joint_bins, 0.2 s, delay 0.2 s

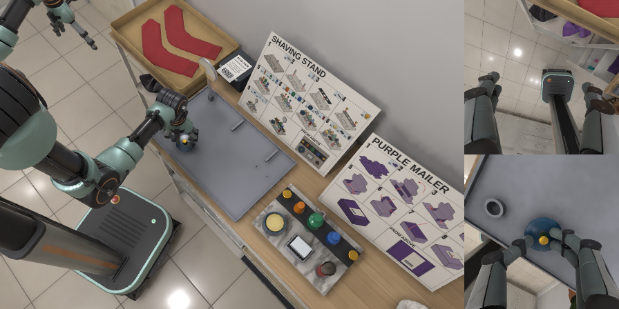R joints -4 1 84 1 -80 63, 387 -243 37, 0 0 -100, 45 -89 0, 25, tips 0 -22 146, 12 21 147, -12 21 147. L joints 14 -1 92 -1 -106 90, 491 231 200, 0 0 -100, 0 -100 0, 126, tips 0 75 145, 12 -74 147, -12 -74 147. Torso joints 930. Base. Camera 21 -637 1032, 36 20 -91, 47 -88 0

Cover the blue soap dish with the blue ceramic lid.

128 128 128 128 128 128 31 128 130 128 128 126 128 128 126 128 128 128 128 128 128 128 255 128 128 128 128 128 128 128 128 128 128 128 128 128
